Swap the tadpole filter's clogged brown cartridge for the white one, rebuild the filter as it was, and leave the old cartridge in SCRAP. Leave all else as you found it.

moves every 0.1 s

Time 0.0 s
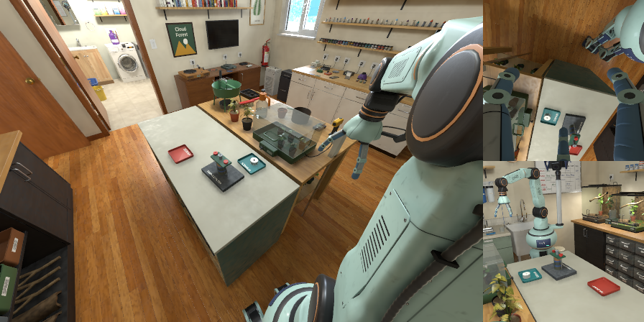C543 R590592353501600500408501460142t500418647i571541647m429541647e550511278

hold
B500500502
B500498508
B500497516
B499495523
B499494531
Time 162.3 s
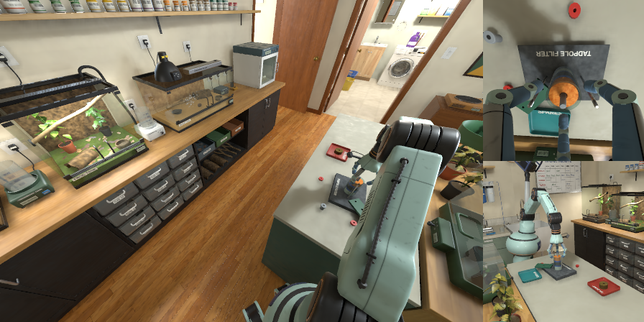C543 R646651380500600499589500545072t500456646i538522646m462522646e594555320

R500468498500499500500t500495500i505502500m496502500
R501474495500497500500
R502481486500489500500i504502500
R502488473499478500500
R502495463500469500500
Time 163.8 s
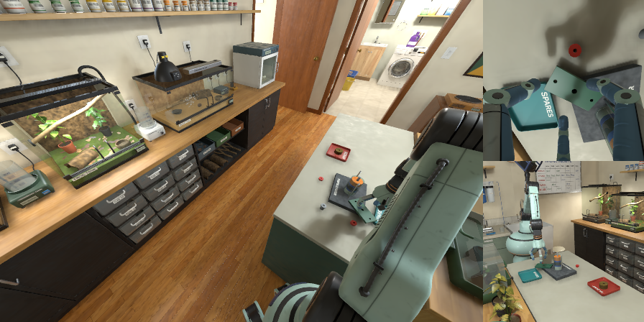C543 R649665345501600499480501598081t500451646i542524646m458524646e596542307

R500506500
R500501500
hold
hold
R500506500
R500513500
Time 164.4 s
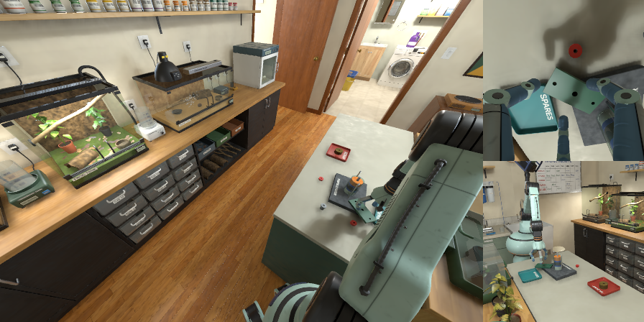C543 R649668345501600499480501598081t500451646i542524646m458524646e597544308

R501518501
R501520501
R500517500
R499512500
hold
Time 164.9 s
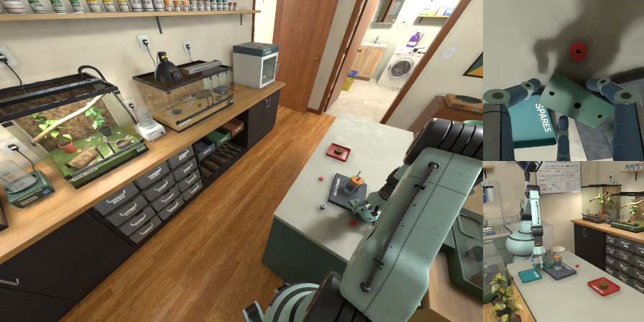C543 R649676345501600499480501598081t500451646i542524646m458524646e600549311

R500501500
hold
Rt500505500i496498500m504497500
hold
Rt500505500i496498500m504498500
Rt500505500i496498500m504498500
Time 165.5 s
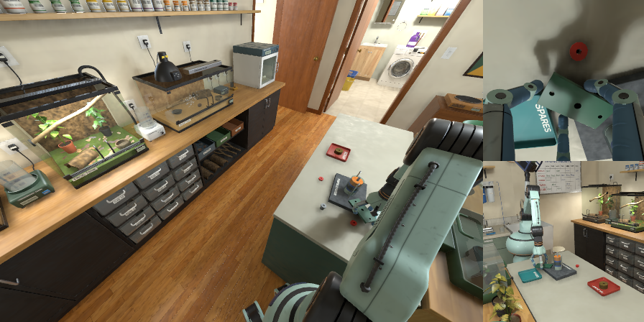C543 R649676345501600499480501598072t500456646i539522646m462522646e600549311

Rt500505500i496498500m504498500
Rt500505500i496498500m504498500
Rt500499500i499500500m501500500
Rt500502499i496497499m504498499
Rt500506499i491495498m509495498
Rt500508499i489494498m510494498
hold
hold
Rm510495498
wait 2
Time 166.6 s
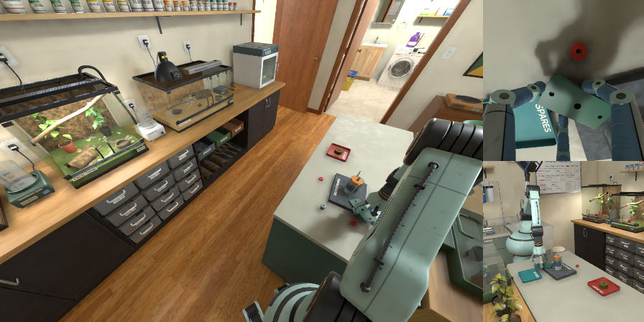C543 R649676345501600499480501598065t500460646i536520646m465520646e600549311

R500492500
R500483500
R500475500
R500471500
R500468500
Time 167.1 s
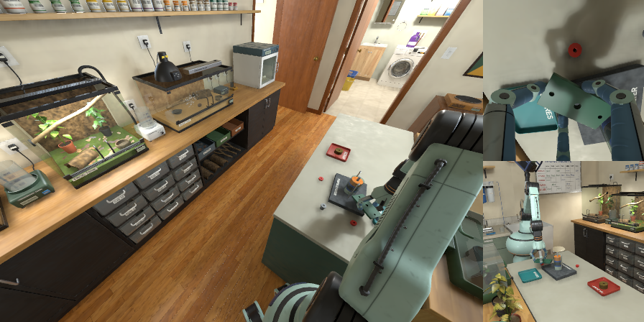C543 R649665345501600499481501598065t500460646i536520646m465520646e597544308

R500468500
R500469499
R500469500
R500468500
R500470501500501500500
